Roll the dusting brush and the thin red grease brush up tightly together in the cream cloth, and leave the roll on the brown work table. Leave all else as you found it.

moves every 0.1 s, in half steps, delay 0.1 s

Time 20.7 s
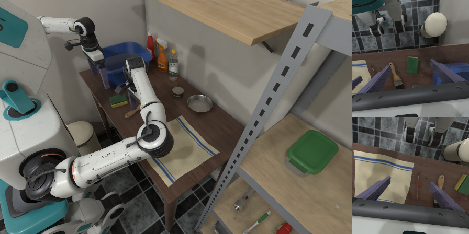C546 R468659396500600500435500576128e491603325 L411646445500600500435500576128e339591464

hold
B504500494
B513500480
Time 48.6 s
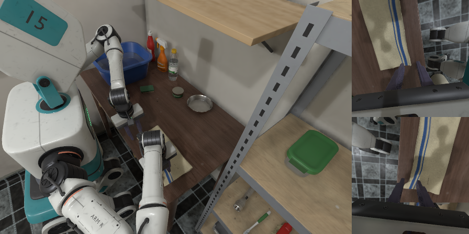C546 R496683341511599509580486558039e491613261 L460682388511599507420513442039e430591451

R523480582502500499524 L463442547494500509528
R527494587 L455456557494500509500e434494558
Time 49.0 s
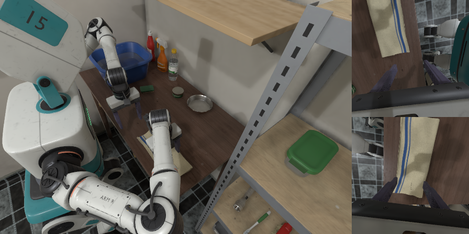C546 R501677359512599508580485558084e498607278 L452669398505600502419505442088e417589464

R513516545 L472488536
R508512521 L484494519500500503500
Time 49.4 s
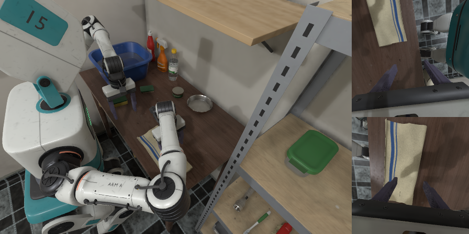C546 R505680369512599508580485558084e502607289 L446665407501600499419501442088e407591472

hold
hold
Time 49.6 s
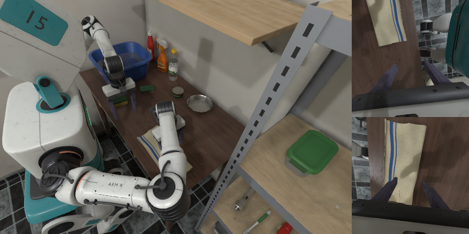C546 R505680369512599509580485558084e502607289 L446665407501600499419500442088e407591472

R499522498500500500494
R499544498e504512502
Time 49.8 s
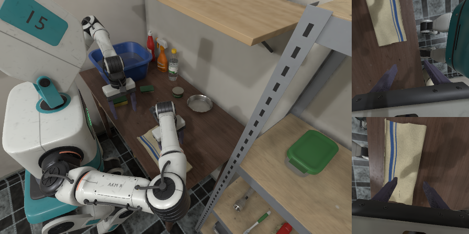C546 R505680369513599509580485558084e502607289 L446665407501600500419500442088e407591472

R499546498
R498536501
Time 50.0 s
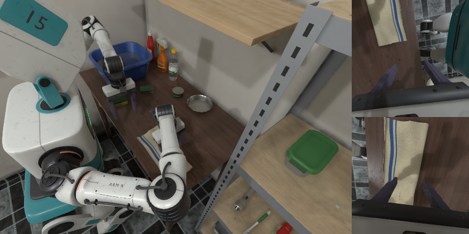C546 R505685369512599509580485558084e502608289 L446665407501600500419500442088e407591472

R500526500502500499486
R500518500
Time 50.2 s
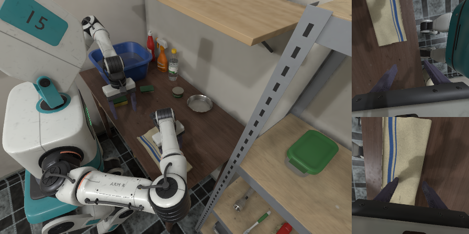C546 R504689369512599509580485558078e503610289 L446665407501600500419500442088e407591472

R499510498
hold
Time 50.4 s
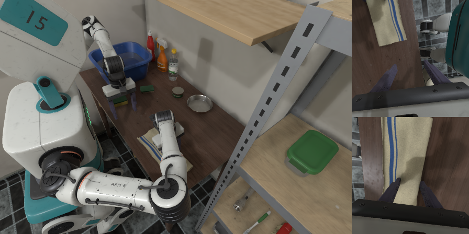C546 R504691369513599509580484558064e503611289 L446665407501600500419500442088e407591472

R500504500500500500490
R500504500500500500490
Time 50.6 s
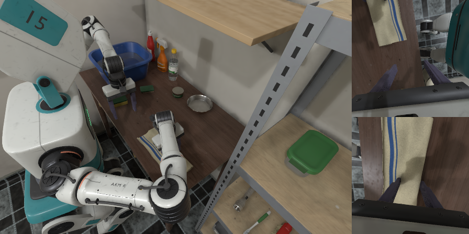C546 R504691369513599509580484558063e503611289 L446665407501600500419500442088e407591472

R502504499500500500490
hold
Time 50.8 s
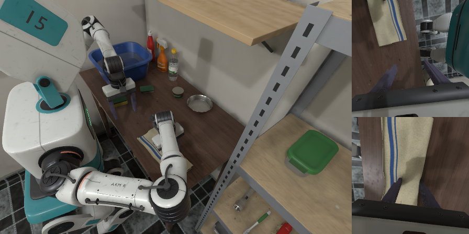C546 R504691369513599509580484558055e503611289 L446665407501600500419500442088e407591472

hold
hold
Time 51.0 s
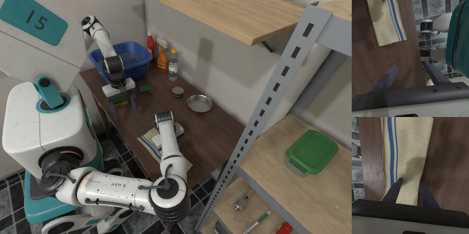C546 R504691369513599509580484558054e503611289 L446665407501600500419500442088e407591472

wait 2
R503486500
R505466504
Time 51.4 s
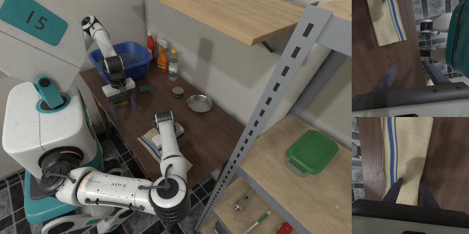C546 R504691369513599509580484558054e503611289 L446665407501600500419500442088e407591472

R511444509500500500490
R518428514
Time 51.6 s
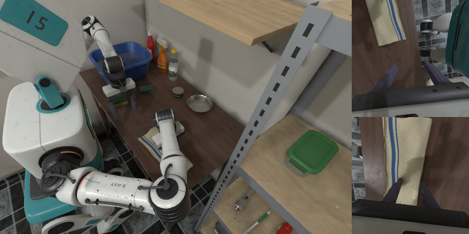C546 R505688369513599509580484558053e502610289 L446665407501600500419500442088e407591472

R523426518
R527432520e493468518
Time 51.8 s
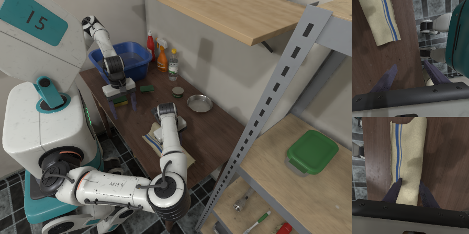C546 R507680371513599509580484558053e502607290 L446665407501600500419500442088e407591472

R524446520
R518464514
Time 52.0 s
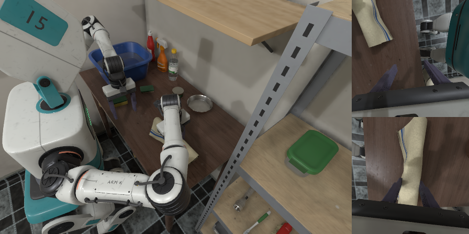C546 R510672373513599509580484558053e501603292 L446665407501600500419500442088e407591472

R510482507
R504494502
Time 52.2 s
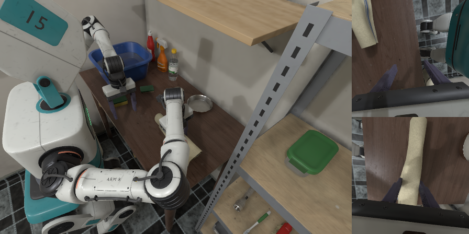C546 R512668375513599509580484558053e501602293 L446665407501600500419500442088e407591472

hold
hold
